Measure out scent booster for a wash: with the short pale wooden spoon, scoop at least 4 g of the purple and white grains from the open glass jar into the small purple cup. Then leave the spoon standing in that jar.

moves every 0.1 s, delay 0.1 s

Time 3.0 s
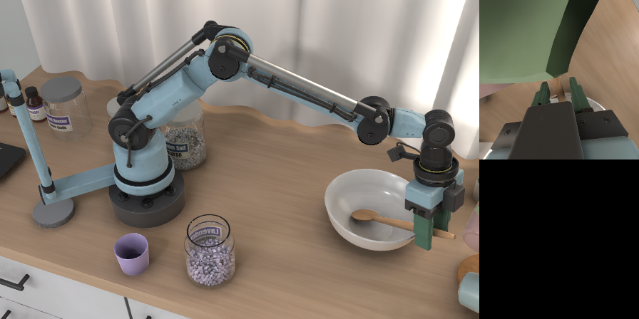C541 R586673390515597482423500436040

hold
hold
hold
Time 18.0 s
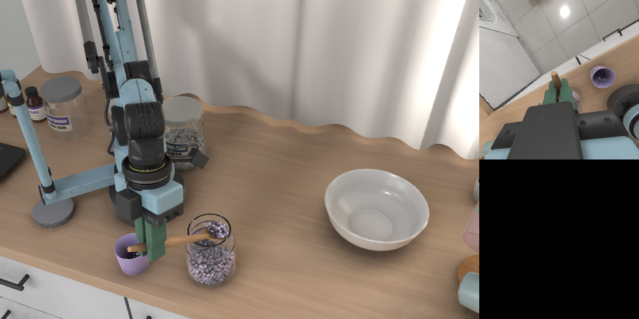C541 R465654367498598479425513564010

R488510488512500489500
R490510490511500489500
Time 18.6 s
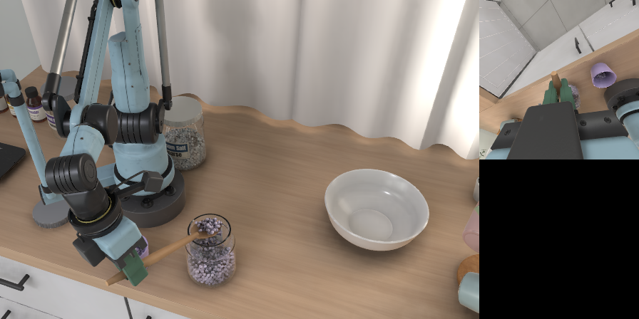C541 R460659362523597504428514568010

hold
hold
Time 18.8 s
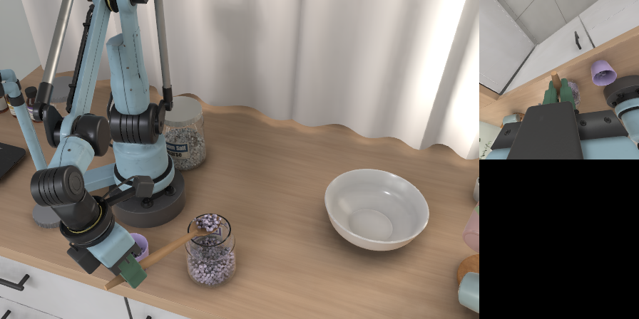C541 R459660362528596508429515569010

hold
hold
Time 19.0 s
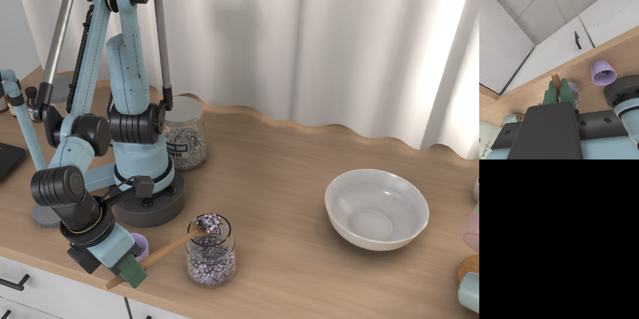C541 R459660362527596508429515569010

hold
hold
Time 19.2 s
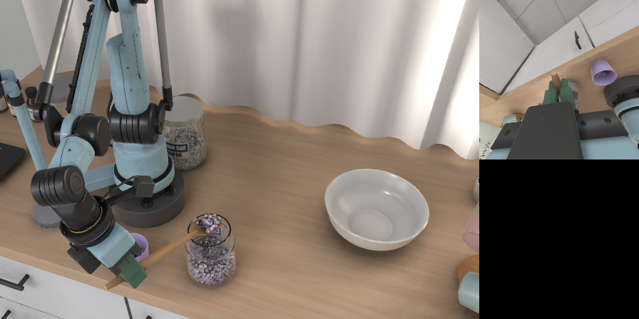C541 R459660362527596508429515569010

hold
hold
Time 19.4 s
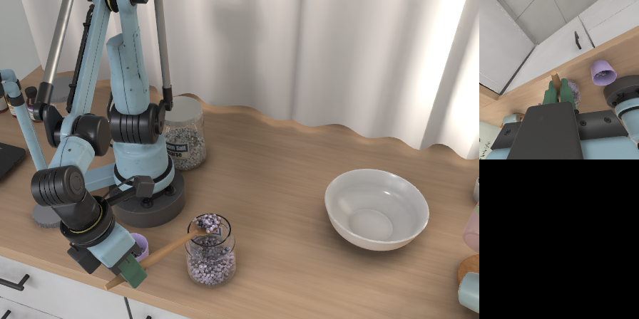C541 R459660362527596508429515569010

R494501498501497497500
R487502495502495494500
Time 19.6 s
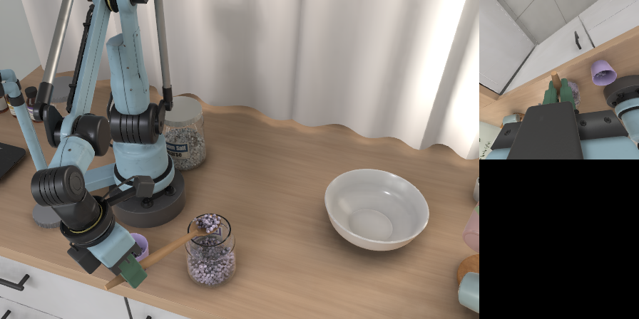C541 R459660362528596508428515568010

R483502494503494494500
R481502494502493497500
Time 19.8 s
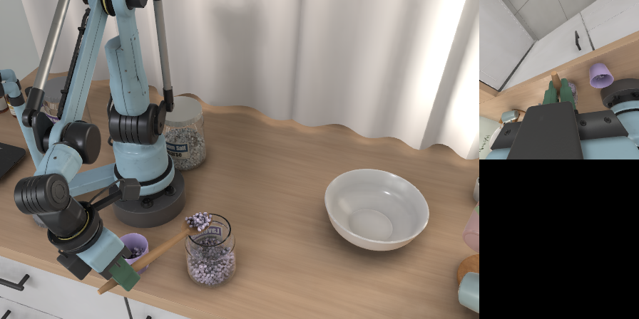C541 R456661360532594511426517565010

R480503494501492499500
R480504494500492500500
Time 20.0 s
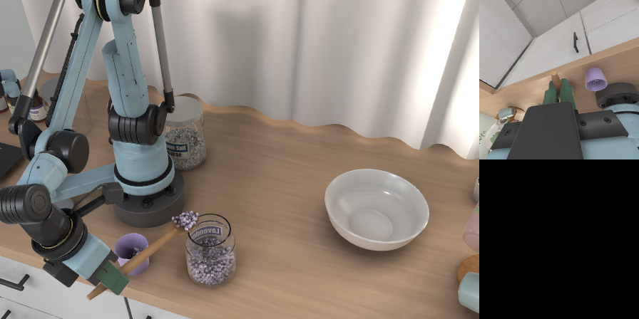C541 R452661359533593514423518561010

R479505495500491500500
R478507495500492501500
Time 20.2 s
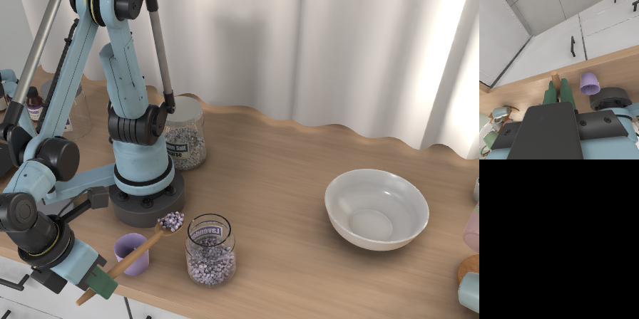C541 R448662358532593516420518557010

R477508496500493501500
R477509497500494502500
